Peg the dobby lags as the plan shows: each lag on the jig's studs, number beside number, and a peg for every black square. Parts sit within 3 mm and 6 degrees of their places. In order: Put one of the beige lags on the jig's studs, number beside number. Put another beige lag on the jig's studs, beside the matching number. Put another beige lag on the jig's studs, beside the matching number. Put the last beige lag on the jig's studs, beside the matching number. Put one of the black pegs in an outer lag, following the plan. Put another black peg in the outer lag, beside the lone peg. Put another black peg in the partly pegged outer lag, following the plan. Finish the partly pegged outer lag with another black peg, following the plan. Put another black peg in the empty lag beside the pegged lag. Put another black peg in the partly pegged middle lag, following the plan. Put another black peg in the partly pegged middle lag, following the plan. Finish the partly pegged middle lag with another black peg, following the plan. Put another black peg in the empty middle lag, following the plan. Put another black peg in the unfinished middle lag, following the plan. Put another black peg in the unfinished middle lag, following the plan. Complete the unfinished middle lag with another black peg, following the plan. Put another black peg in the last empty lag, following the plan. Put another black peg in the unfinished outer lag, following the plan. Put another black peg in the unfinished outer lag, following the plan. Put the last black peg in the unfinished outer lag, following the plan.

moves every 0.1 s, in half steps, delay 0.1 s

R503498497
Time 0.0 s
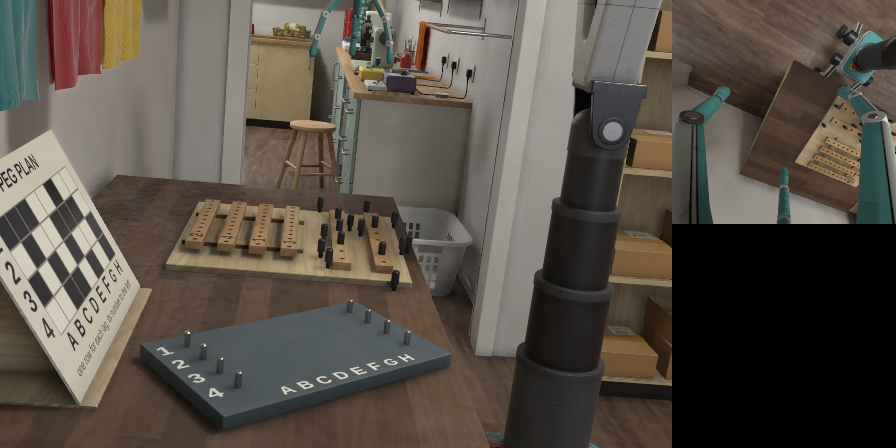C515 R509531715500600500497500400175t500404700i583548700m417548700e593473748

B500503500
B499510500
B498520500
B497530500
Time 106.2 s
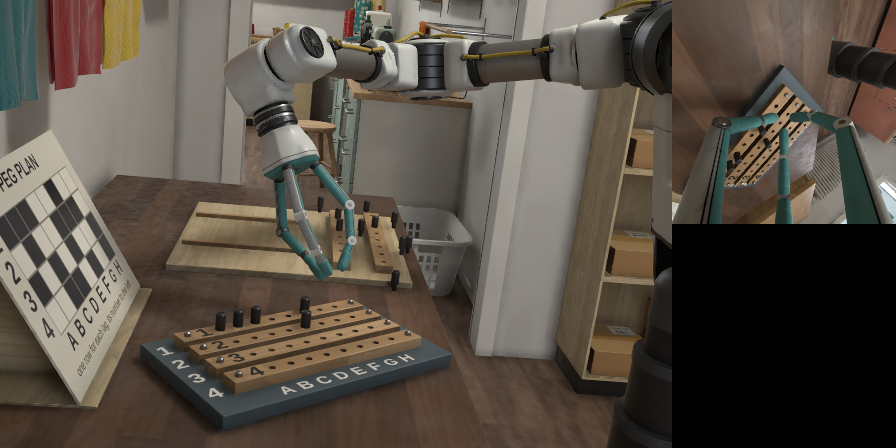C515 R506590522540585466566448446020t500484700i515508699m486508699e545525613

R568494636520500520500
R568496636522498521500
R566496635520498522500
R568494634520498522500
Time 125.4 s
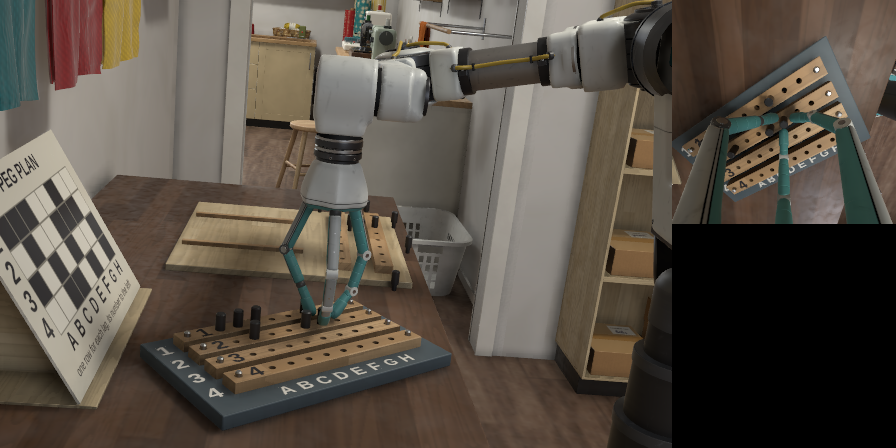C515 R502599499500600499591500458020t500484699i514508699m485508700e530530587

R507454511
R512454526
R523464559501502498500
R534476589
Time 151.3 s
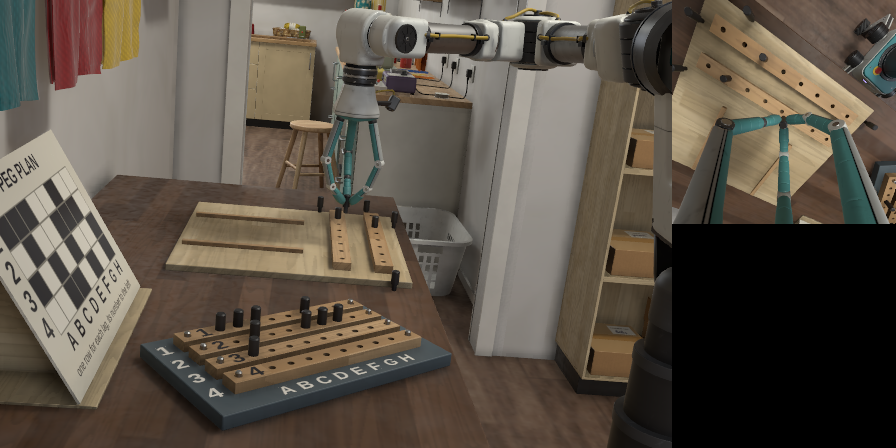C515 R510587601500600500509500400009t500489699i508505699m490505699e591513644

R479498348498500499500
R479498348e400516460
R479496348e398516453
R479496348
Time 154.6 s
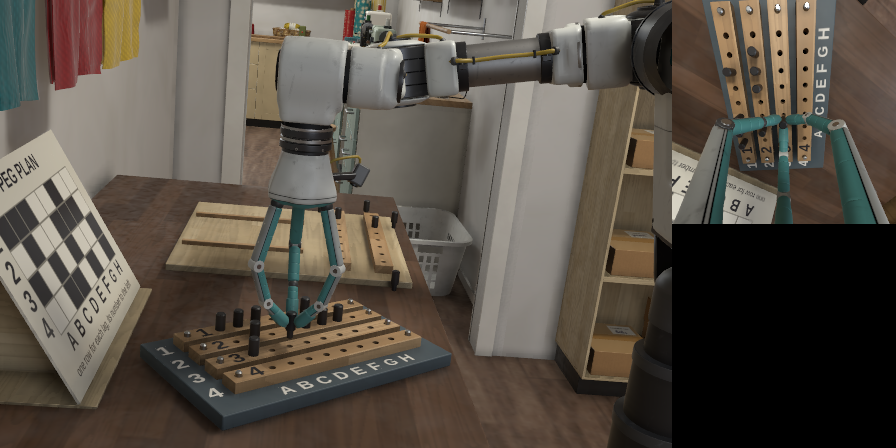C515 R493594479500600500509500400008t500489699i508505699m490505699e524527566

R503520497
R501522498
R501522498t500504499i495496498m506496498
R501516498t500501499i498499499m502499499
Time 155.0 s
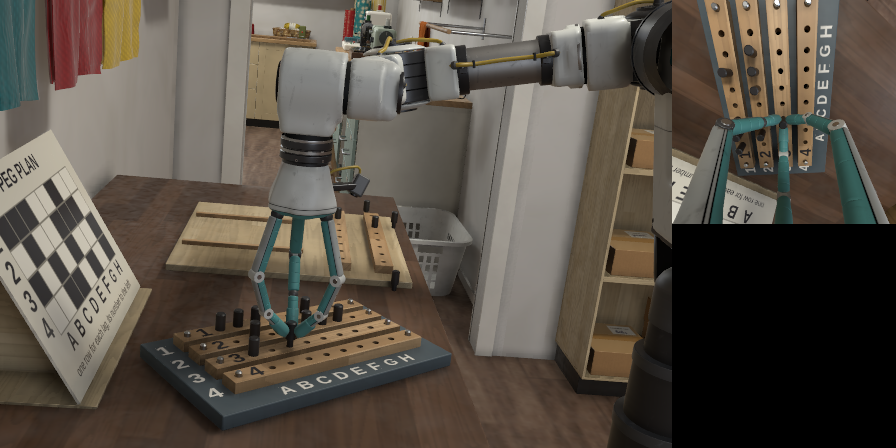C515 R493598479500600500509500400009t500489699i508505699m490505699e524529566

Rt500499500i501500500m499500500
Rt500499500i501501500m499501500
Rt500498500i502501500m498501500
Rt500498500i502501500m498501500
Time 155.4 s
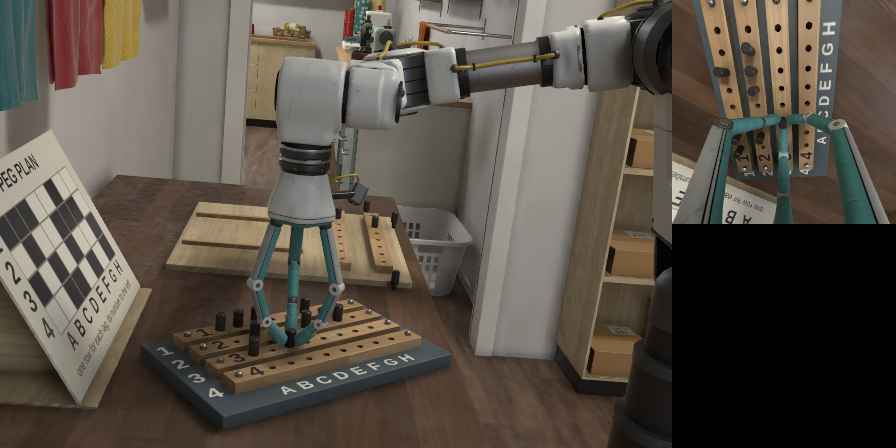C515 R493599479500600500509499400014t500486699i510506700m488506699e524529566

Rt500497500i503502500m497501500
Ri504502500m498501500
Rm499501500
Ri502501500m499501500
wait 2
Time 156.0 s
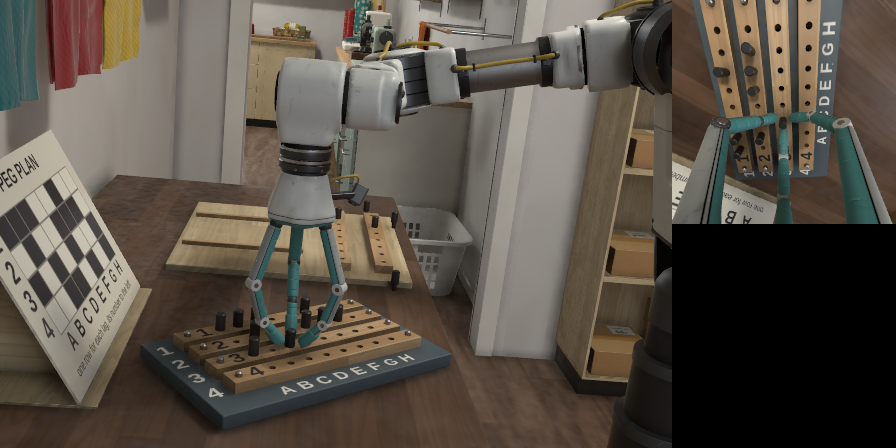C515 R493599479500600500509499400020t500484699i514508700m485508699e524529566

R501482498m500501500
R503466500
R505452512
R511452533
R518462568
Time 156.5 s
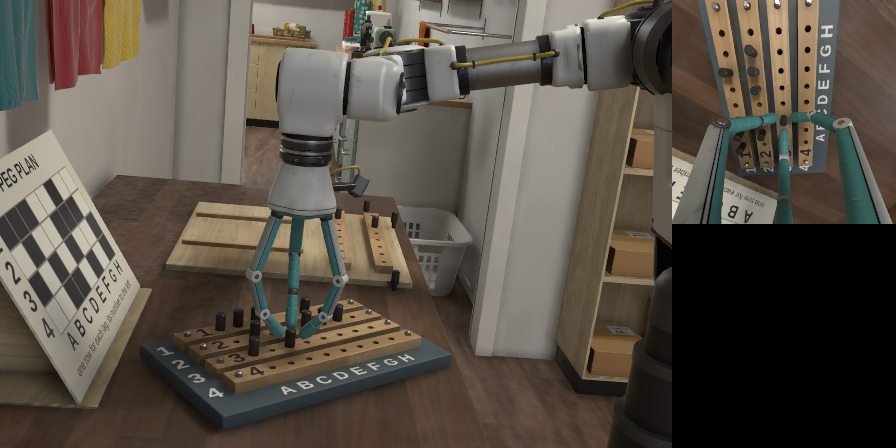C515 R493595480500600500509499400020t500484699i514508700m485509699e524527568

R525476603
R532488629
R536494643e549494636
R539496649
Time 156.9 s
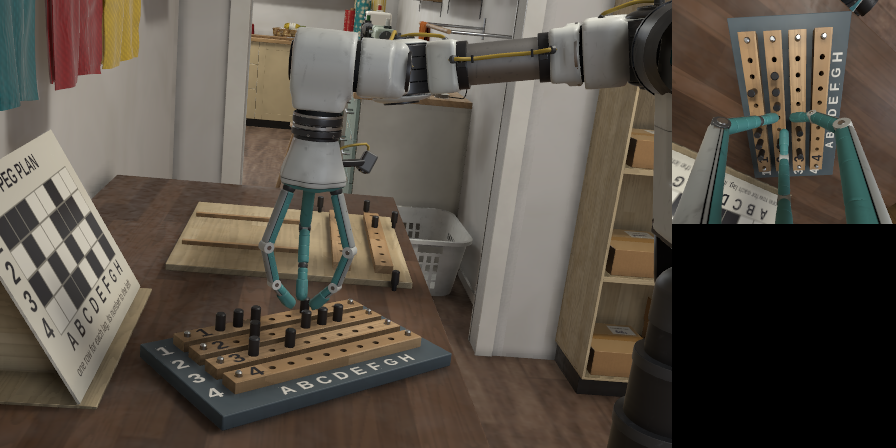C515 R496591496500600499509499400020t500484699i514508700m485509699e529526585

R539498651
R539498651
R539498651
R539498651
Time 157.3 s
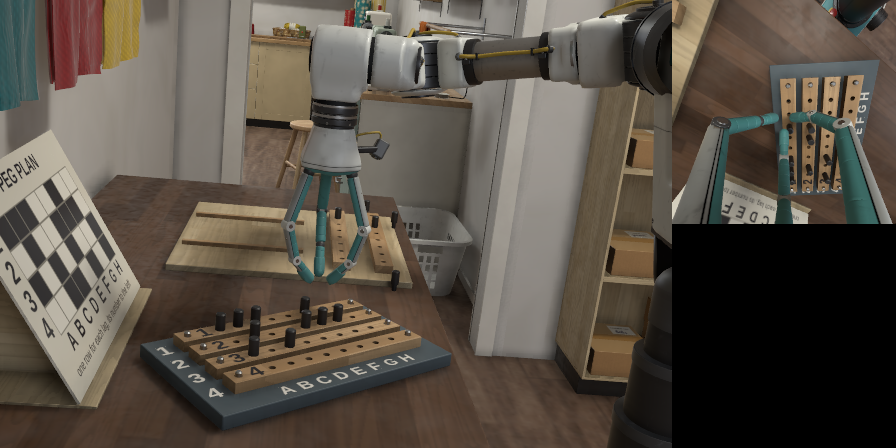C515 R502591519500600499509499400020t500484699i514508700m485509699e540525607

R539498651
R539498651e611474613
R539498651e616472604
R539496651
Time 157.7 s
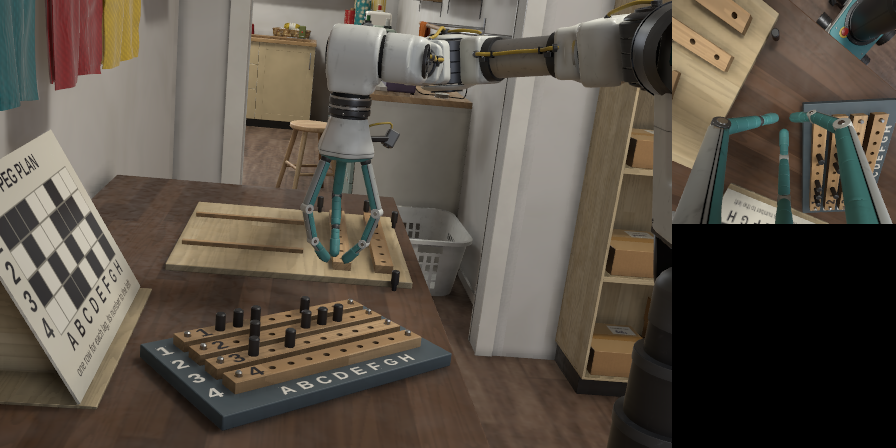C515 R507591544500600499509499400020t500484699i514508700m485509699e556522625

R539496651
R537496652
R537498652
R538498653
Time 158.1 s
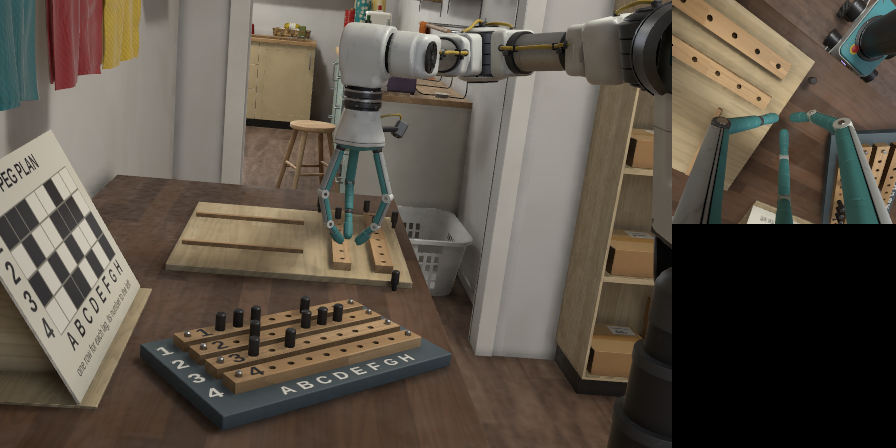C515 R512591568500600499509499400020t500484699i514508700m485509699e576518638

R539498651
R539496651
R539498651
R538496653
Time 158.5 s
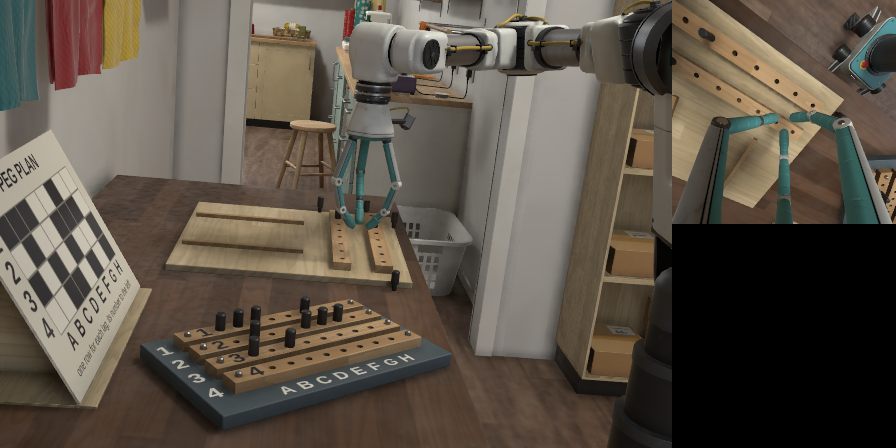C515 R518591592500600499509499400020t500484699i514508700m485509699e595513645

R538498653
R538502647
R535510638
R527524610
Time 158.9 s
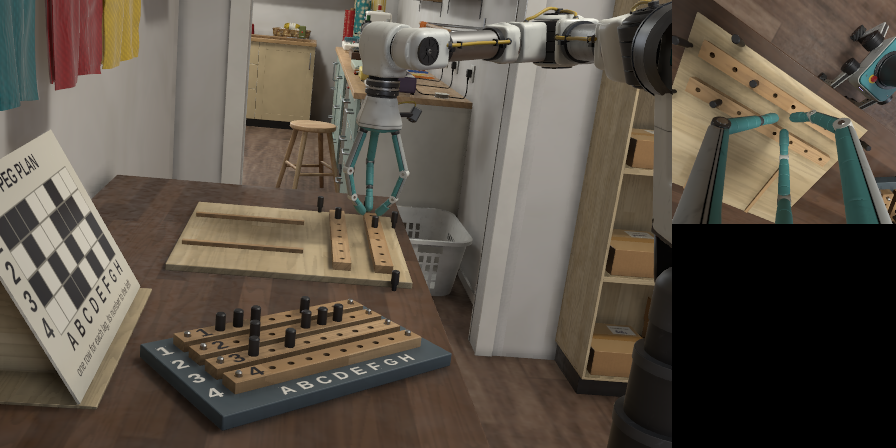C515 R523592615500600499509499400020t500484699i514508700m485509699e610509648

R520540575
R512548542
R507546519
R503532505
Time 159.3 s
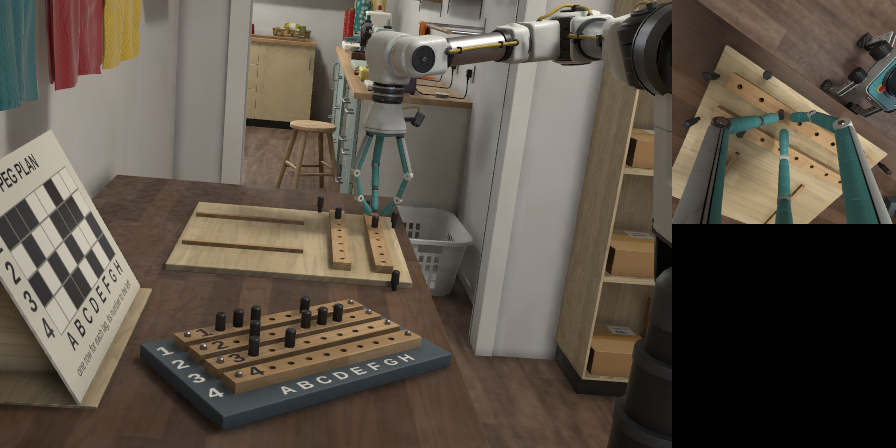C515 R526598628500600499509499400020t500484699i514508700m485509699e614508648

hold
hold
hold
R503498497
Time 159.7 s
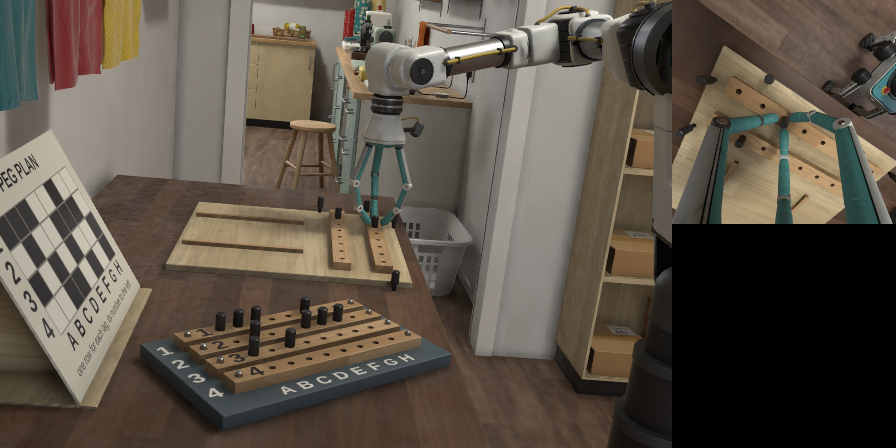C515 R526601628500600500509500400020t500484699i514508700m485509699e614509648

hold
Rt500502500i497499500m502499500
Rt500504500i495497500m504497500
R503496497
Rt500504500i496497500m504498500
Rt500504500i495497500m504498500
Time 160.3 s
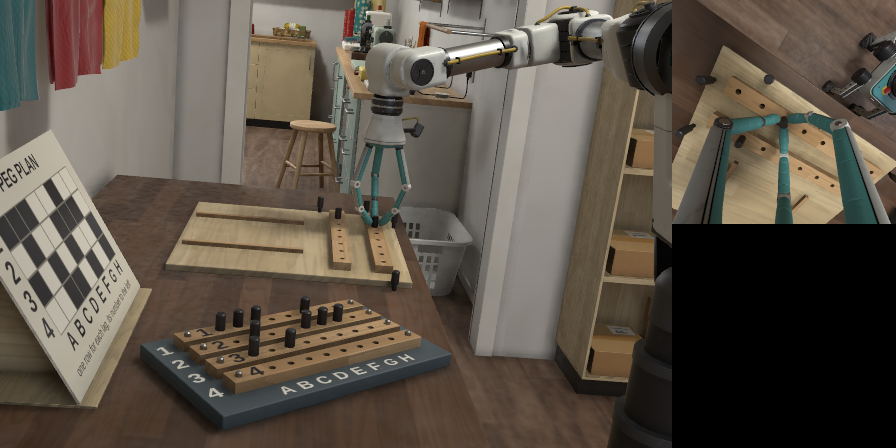C515 R526601628500600500509500400012t500487699i510506700m489506699e614508648

Rt500499500i499500500m505498500
Rt500502499i495497498m504497498
Rt500507497i490494495m509495496
R501494498t500507498i492495496m506496497
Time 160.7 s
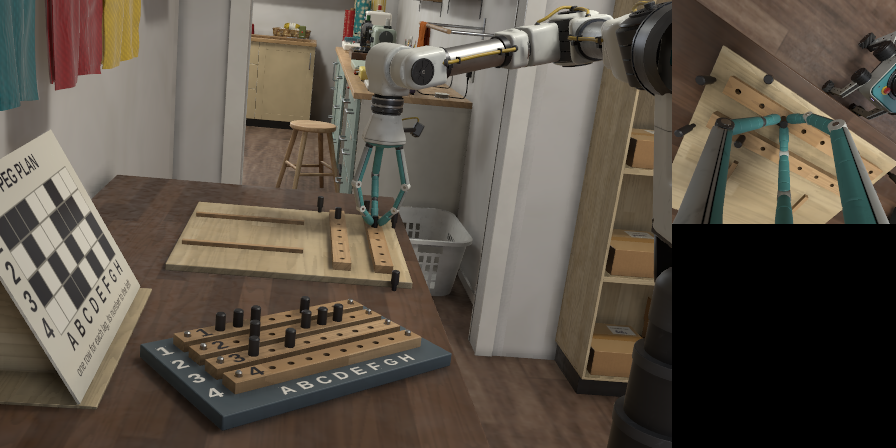C515 R526601628500600500509500400010t500487699i509505700m490505700e614508648

R501482498t500505499i494497498m505498498
R503464497t500504499
R501440490m505497498
R498424477
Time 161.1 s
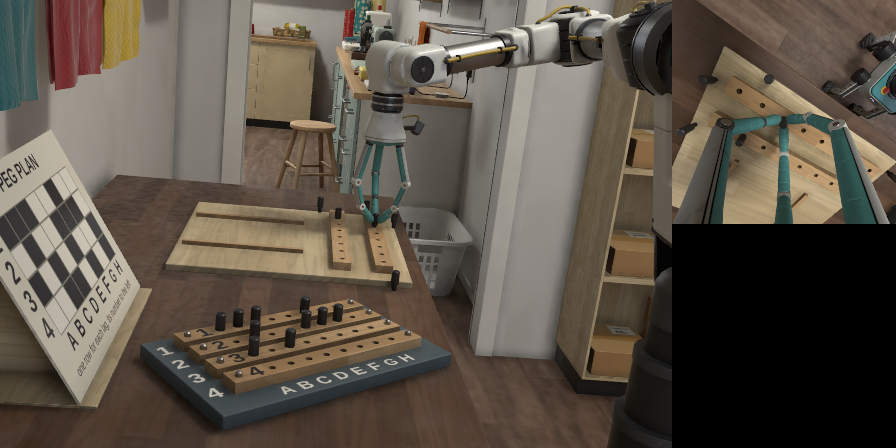C515 R526598628500600500509500400009t500488699i509505700m490506699e614508648

R493426449
R486440417
R482464385
R479480364
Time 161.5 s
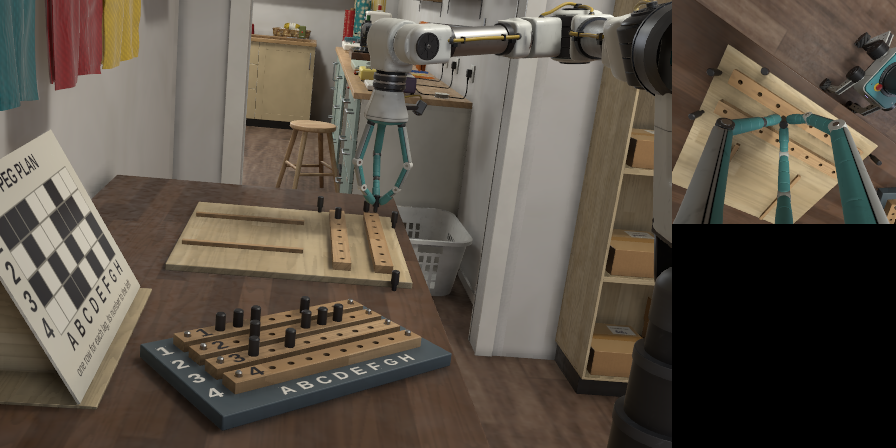C515 R524588620500600500509500400009t500488699i509505700m490505699e611508648

R475490353e420522492
R476494349e405520485
R475496347
R476498346
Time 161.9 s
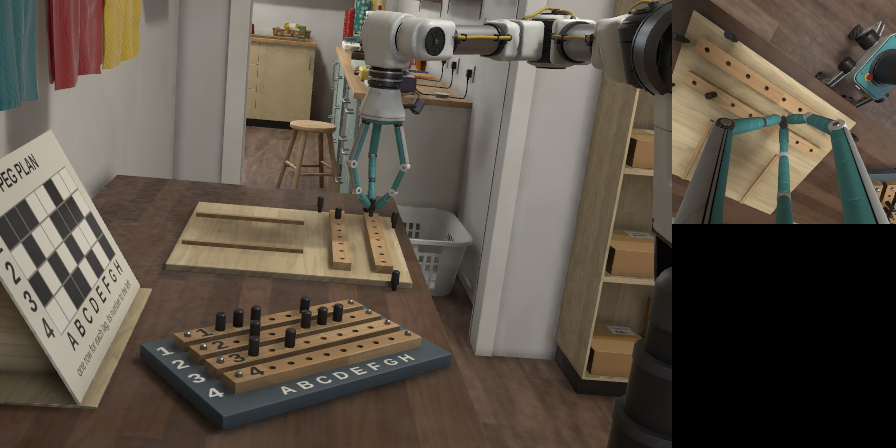C515 R521587598500600500509500400009t500488699i509505700m490505699e597512645

R476498346
R476498346
R476496346i494495498
R476498346e379524439
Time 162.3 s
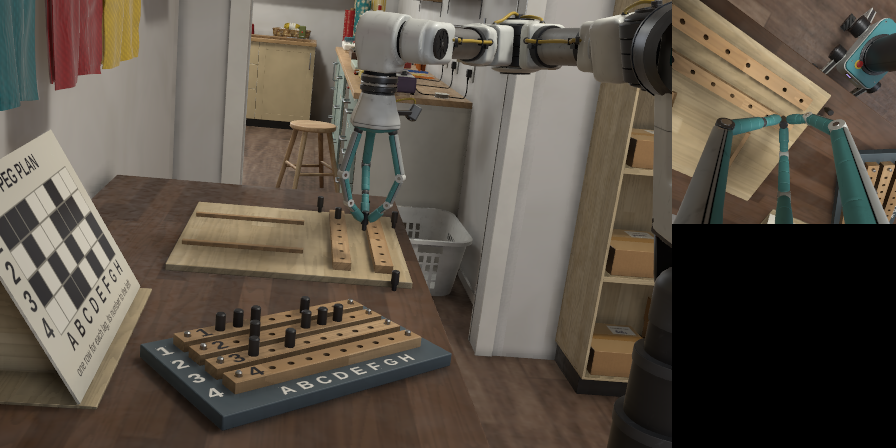C515 R517587575500600500509500400009t500488699i509505700m490505699e578517639

R478498347e379520432
R476498349
R475496347t500505498i494496497m506496497
R475498347i493496497
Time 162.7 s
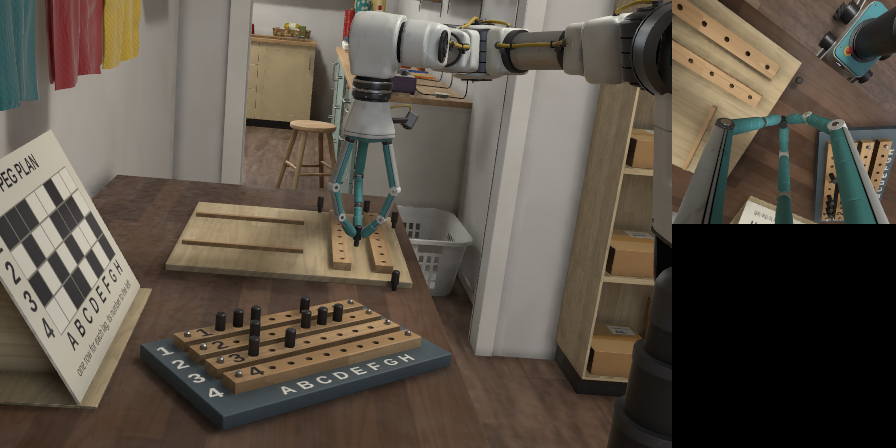C515 R513587551500600500509500400009t500488699i509505700m490505699e558520627

R476496346
R476496346
R476496346m506496498e407510387
R476498346e413506379
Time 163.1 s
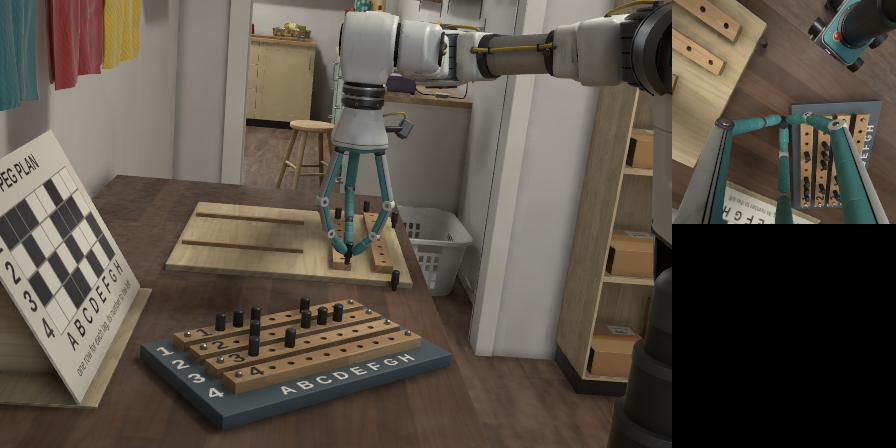C515 R509587528501600500509500400009t500488699i509505700m490505699e541523609

R478498347i493495497
R476500349m507495498
R478502356t500506499
R480506365t500506498m507495497
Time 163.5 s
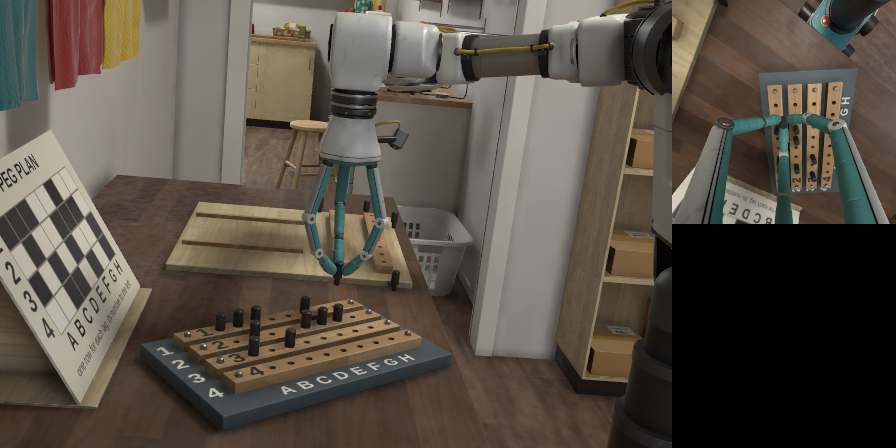C515 R506587504501600500509500400009t500488699i509505700m490505699e530524589

R486516396i492495497
R491524427
R495528462
R500524482
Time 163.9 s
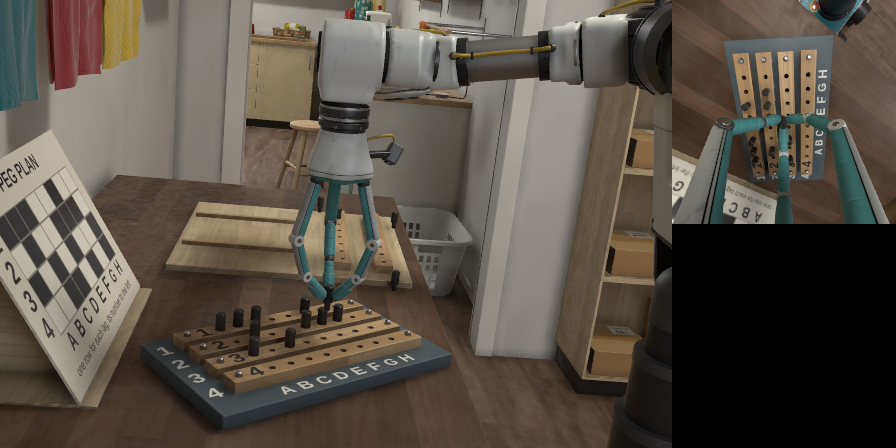C515 R503589488501600500509500400009t500488699i509505700m490505699e526526576

R501516493
R501510496
hold
hold
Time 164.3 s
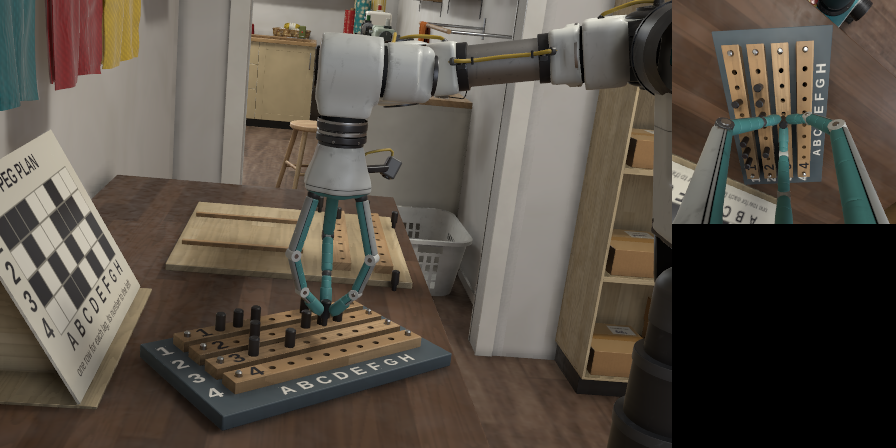C515 R503592487500600500509500400009t500488699i509505700m490505699e526527576

hold
hold
R503504500
R504508498
R504514498
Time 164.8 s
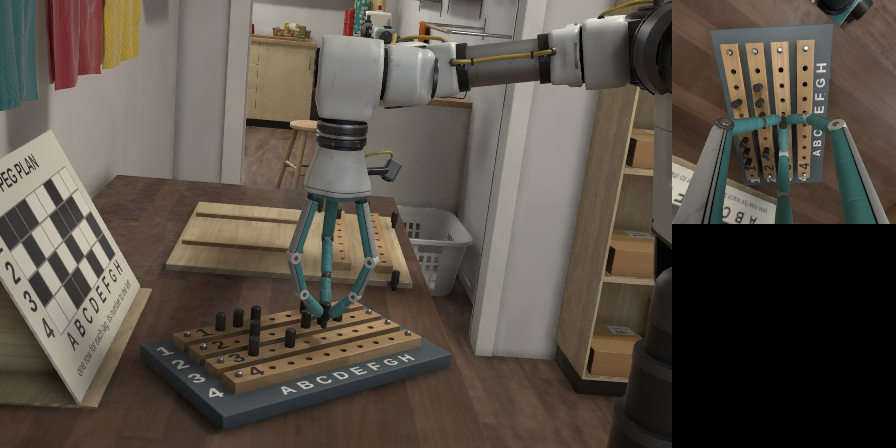C515 R503593487500600500509499400009t500488699i509505700m490505699e526527576

R503516497
R503518497
R503520497
R503522497
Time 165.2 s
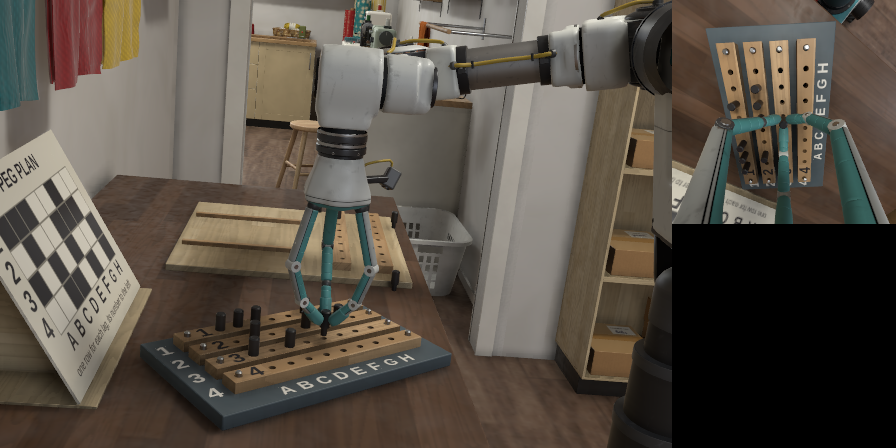C515 R503596487500600500509500400009t500488699i509505700m490505699e526529576

R503522497t500505499i494496498m505496498
R501516498t500502499i498499499m502499499
Rt500499500i501500500m499500500
Rt500499500i501501500m499501500
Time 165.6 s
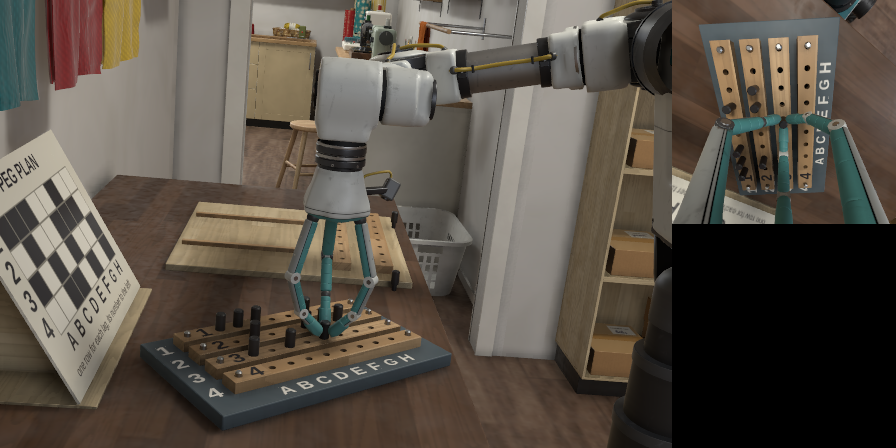C515 R503599487500600500509500400010t500488699i509505700m490505699e527531575

Rt500498500i502501500m498501500
Rt500498500i502501500m498501500
Rt500497500i503501500m498501500
Rt500498500i504502500m498502500
Rm498502500
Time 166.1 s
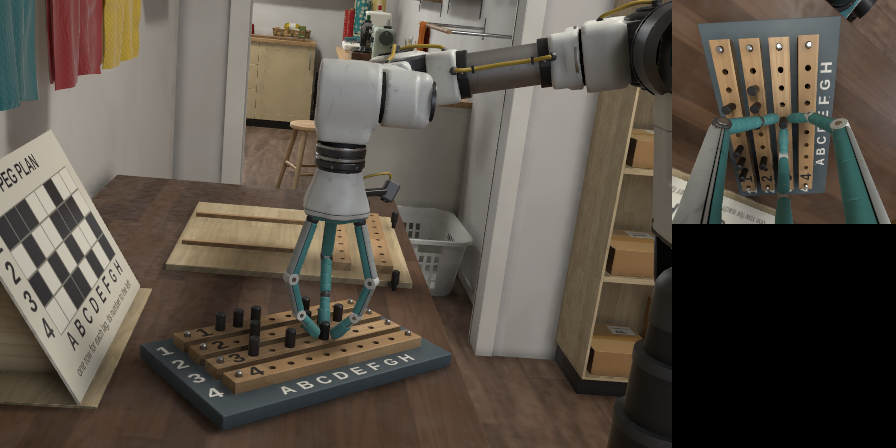C515 R503599487500600500509499400017t500484699i513507700m487507699e527531576

hold
hold
Rt500499501
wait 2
R503482497
R503464500
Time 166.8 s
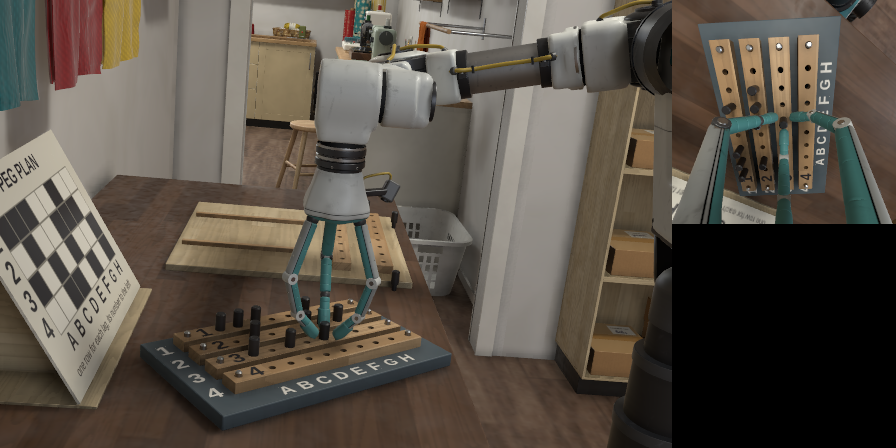C515 R503599487500600500509500400021t500483700i515508700m485508699e527531576

R502452513
R503452534
R504464569e517474567
R507476603
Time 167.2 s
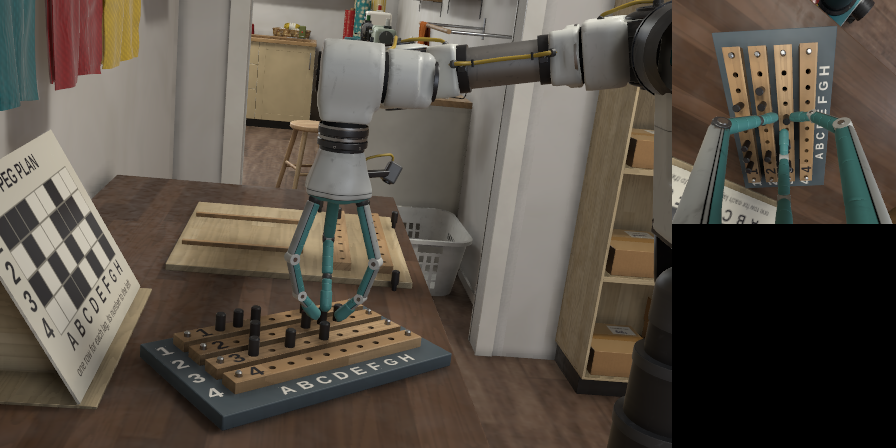C515 R503593491500600500509500400021t500483700i515508700m485508699e527527580

R508488630
R510492645
R510496652
R510498655
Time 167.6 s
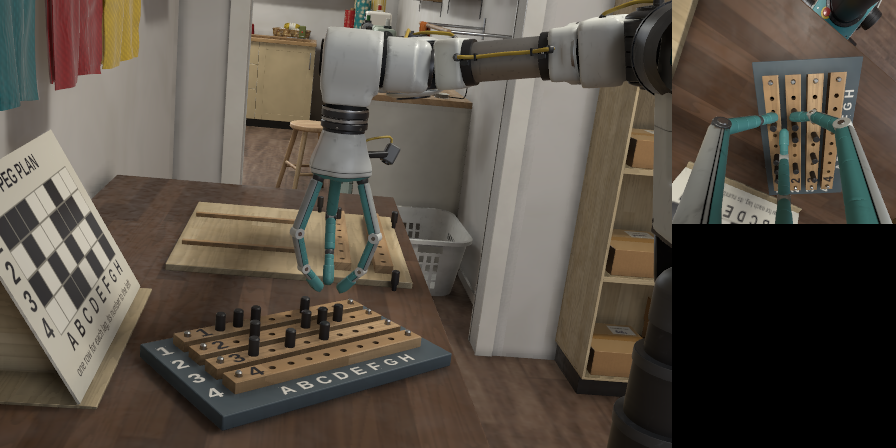C515 R504591512500600499509499400021t500483700i515508700m485508699e535525599

R510498655
R510498655
R510498655e598476610
R510498655
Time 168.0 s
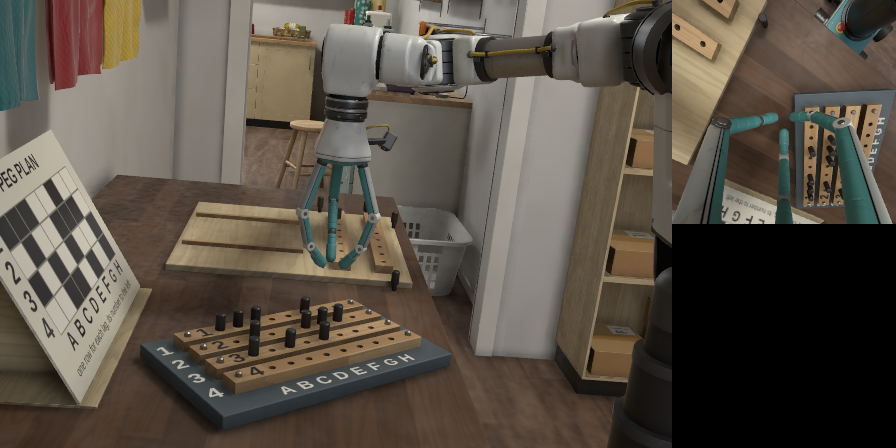C515 R505591537500600499509499400021t500483700i515508700m485508699e549523618

R511498654
R510498655
R508498654
R508496654
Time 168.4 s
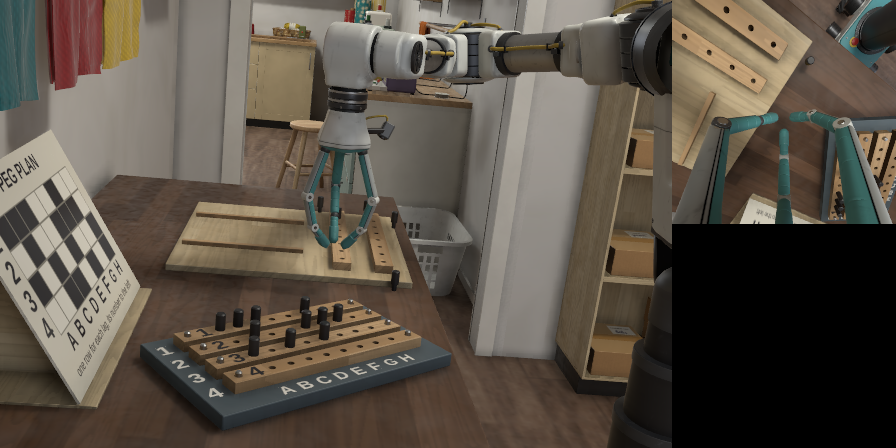C515 R505591561500600499509499400021t500483700i515508700m485508699e565520632

R510496655
R510496655
R510498655
R510498655
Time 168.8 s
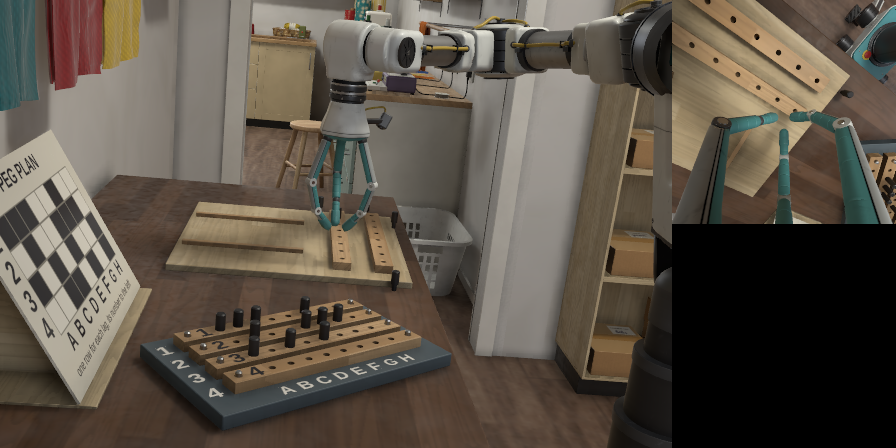C515 R506591586500600499509499400021t500483700i515508700m485508699e580517640

R510498655
R510496655
R510496655e565476519
R510498655
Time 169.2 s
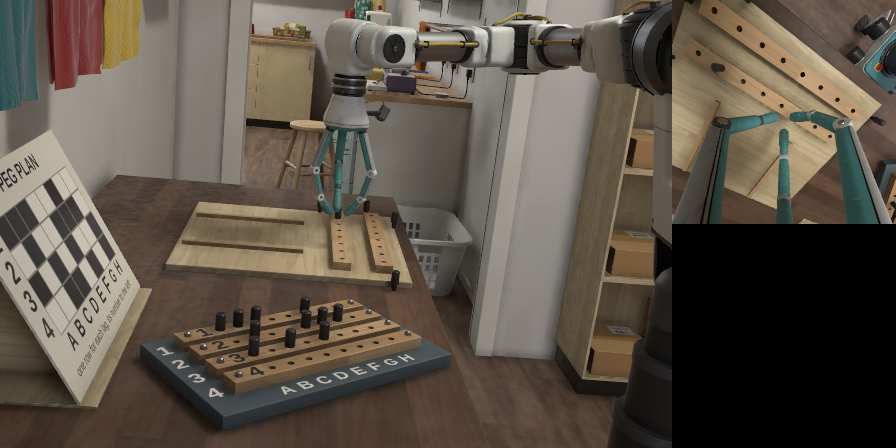C515 R507591610500600499509499400021t500483700i515508700m485508699e592514644

R508502651
R509508641
R508526611
R506540576
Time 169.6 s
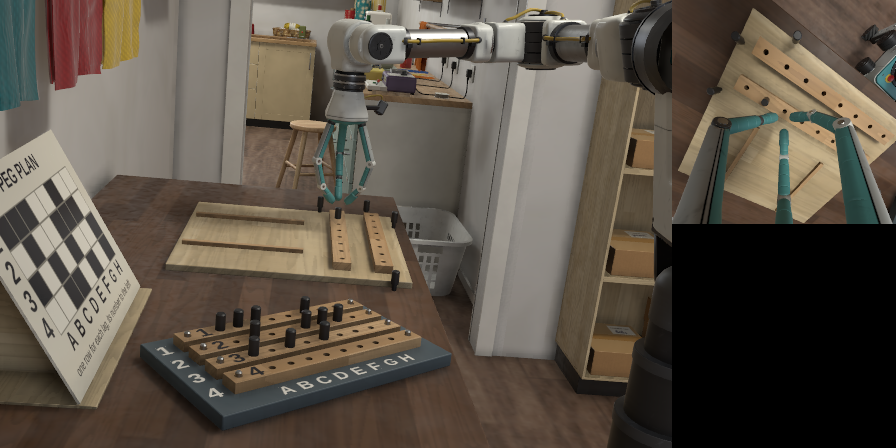C515 R508593633500600499509499400021t500483700i515508700m485508699e599512646

R505548541
R503544518
R503530505
hold
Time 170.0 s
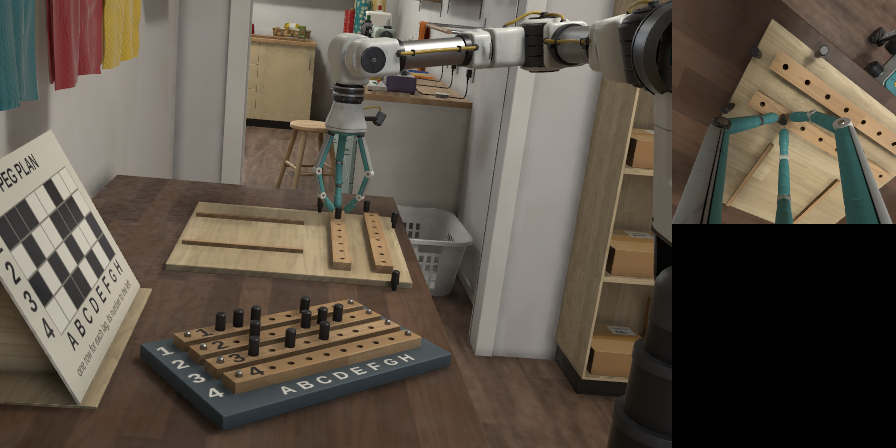C515 R508600638501600499509499400021t500483700i515508700m485508699e599513646

hold
hold
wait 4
R501496496
hold
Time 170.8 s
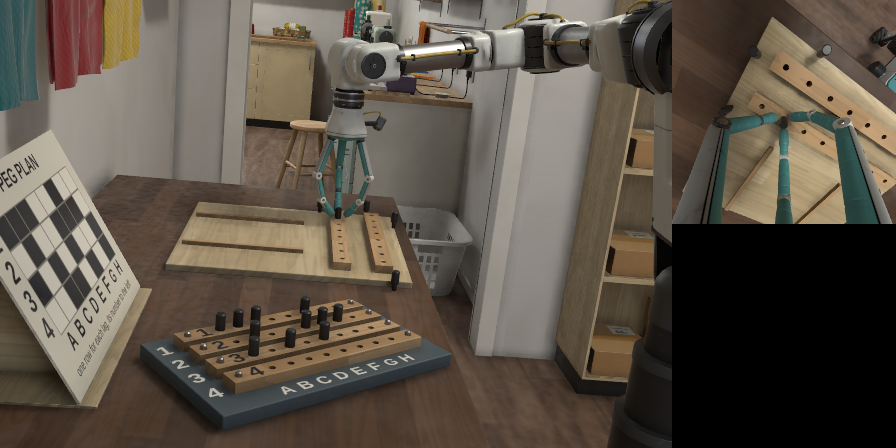C515 R508601638500600500509500400021t500483700i515508700m485508699e599513646

hold
R500496497t500506500i495498500m504498500
hold
Rt500506500i495498500m504498500
Rt500506500i495497500m504498500
Rt500501499i499499499m504498500
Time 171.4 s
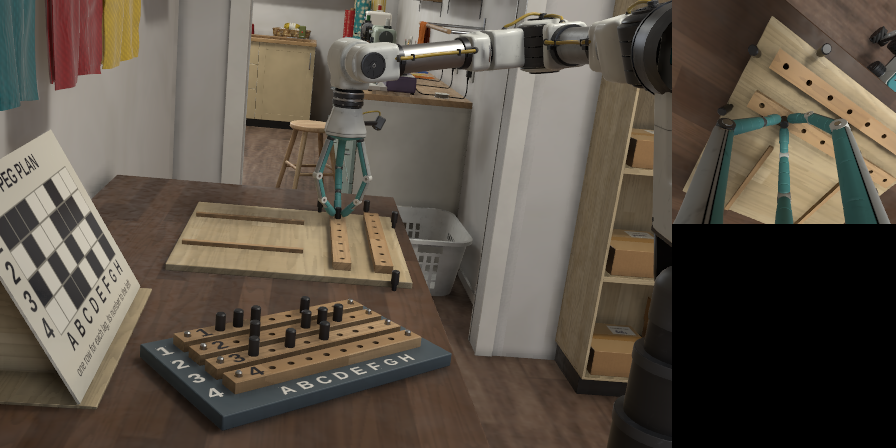C515 R508601638500600500509500400011t500489700i511506700m489506699e599513646

Rt500502499i498498499m501499500
Rt500506498i492495497m505496498
Rt500509498i490495497m507496497
R501488498t500507498i492496497m506496497
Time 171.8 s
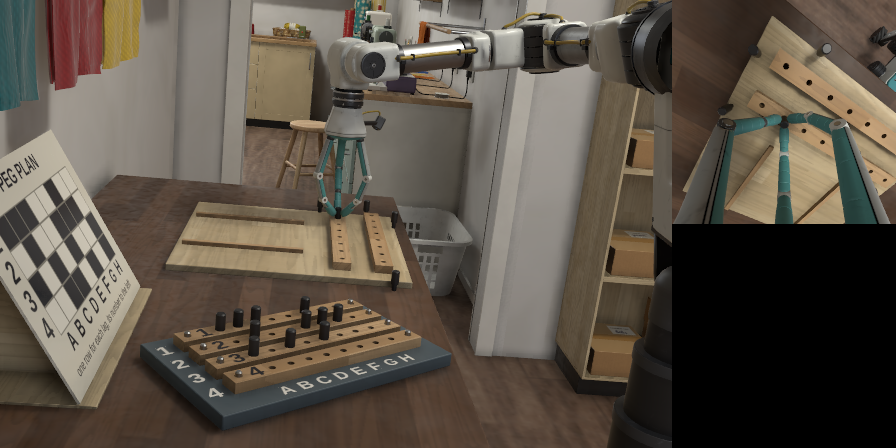C515 R508601638500600500509500400009t500490700i510506700m490506700e599513646

R501474498i493495497
R501452493
R503432487
R503424466
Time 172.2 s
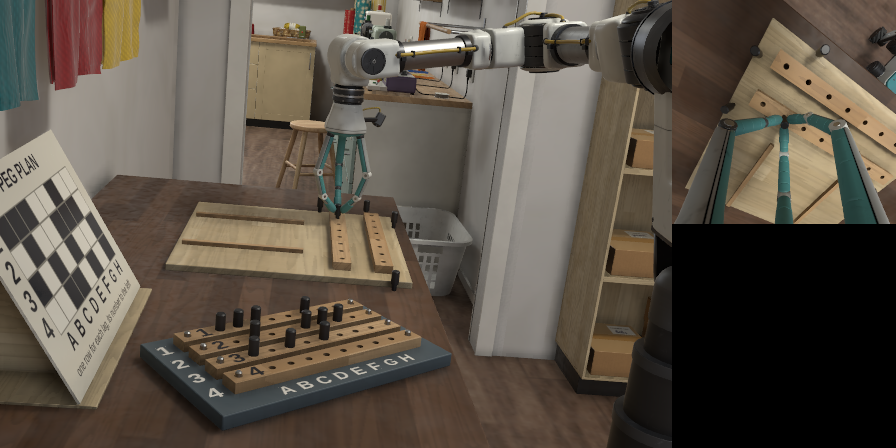C515 R508597638500600500509500400009t500490700i509506700m490506699e599512646

R506432437
R508450404
R510470377
R511484360
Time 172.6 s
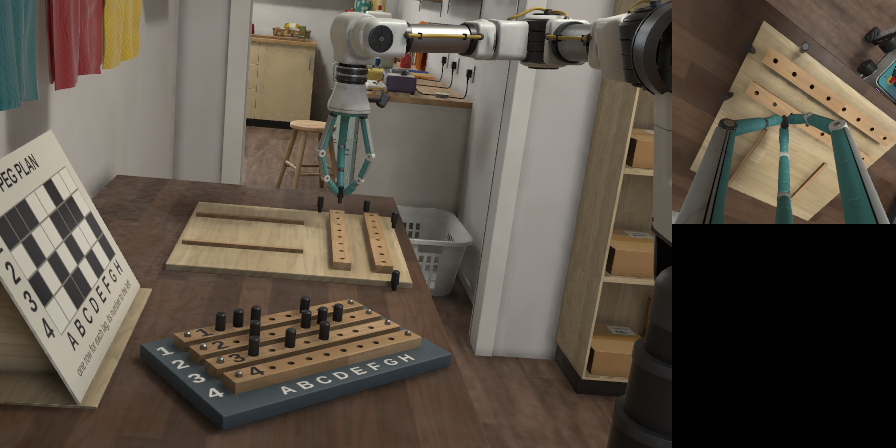C515 R508587628500600500509500400009t500490700i509506700m490506699e599511646

R512494350e464502493
R512496347e458508491
R512496347m507497497e446510486
R512496347e439512482
